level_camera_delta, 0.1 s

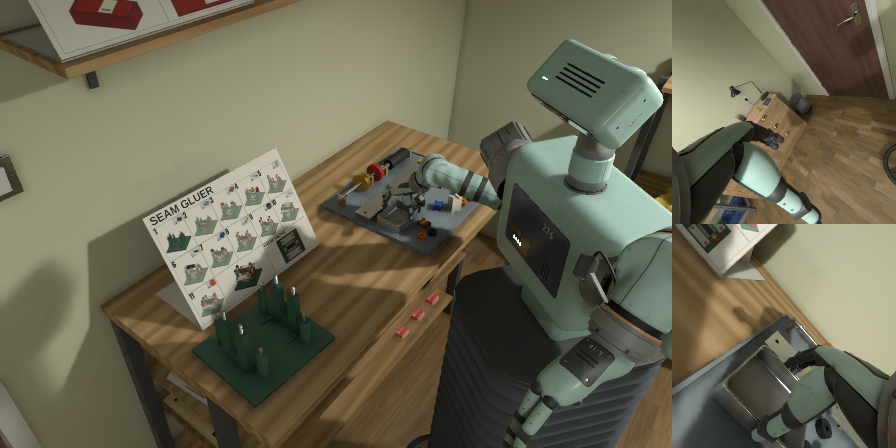R 182 950 1293, 0 100 0, -80 0 60, 75, tips 13 -4 105, 18 84 105, 3 84 105. L 223 516 328, 0 100 0, 84 0 55, 81, tips 13 10 103, 18 -89 104, 3 -90 105. Base. Camera 992, 0 61 79, 100 0 0

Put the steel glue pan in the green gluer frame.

R500492500500500500485t500518502i500488502m500494500 L500500500 B500500500
